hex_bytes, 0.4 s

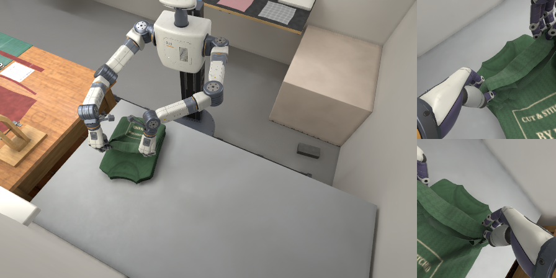R -476 1156 695, 14 95 27, -5 28 -96, 0, tips 14 49 121, 27 55 125, 2 59 127, -13 51 122, -28 52 110. L -275 1166 680, -3 95 30, 29 -28 92, 0, tips 27 -42 123, 22 -60 127, 4 -52 124, -12 -48 121, -28 -49 109. Base. Camera 1299, 3 84 54, 100 -4 0

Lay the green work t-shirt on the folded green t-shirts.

7D48E689F854805804FFF8008008008008008008008008008008008008008008007E27498767AD812800FFF800800800800800800800800800800800800800800800800800800
